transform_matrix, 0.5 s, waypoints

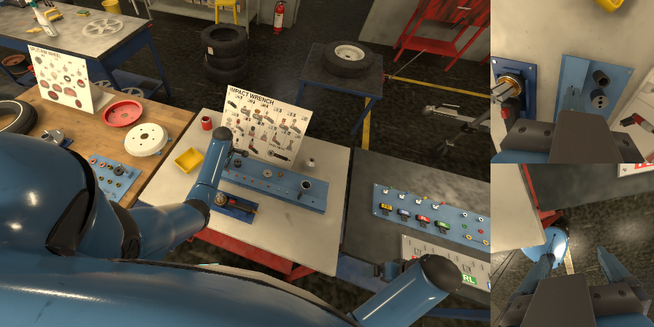R 292 -366 985, 0 0 -100, 0 -100 0, 94. L 546 287 920, 0 0 -100, 100 0 0, 2. Base. Camera 91 36 1733, 52 18 -83, 34 -94 1
right matrix: 1.000 0.000 0.000 0.292 0.000 -1.000 -0.001 -0.366 0.000 0.001 -1.000 0.985; gripper: 0.094
left matrix: 0.005 1.000 -0.002 0.546 1.000 -0.005 0.003 0.287 0.003 -0.002 -1.000 0.920; gripper: 0.002
base: 0.000 0.000 0.000

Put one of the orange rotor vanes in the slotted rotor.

right matrix: 1.000 0.000 0.000 0.291 0.000 -1.000 0.000 -0.366 0.000 0.000 -1.000 0.986
left matrix: 0.005 1.000 -0.001 0.456 1.000 -0.005 0.004 0.286 0.004 -0.001 -1.000 0.960; gripper: 0.000
